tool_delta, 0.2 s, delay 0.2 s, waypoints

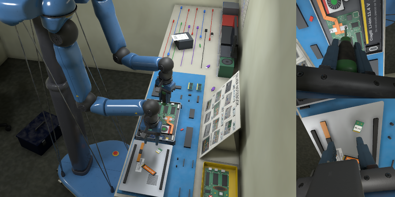R 4 1149 963, 0 100 0, 98 0 -20, 44. L 76 1091 1199, 0 100 0, -80 0 60, 30. Base. Camera 1259, -1 67 74, 100 1 0

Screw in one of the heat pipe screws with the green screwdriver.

R499500500500500499500 L500497502499500611490 B500500500
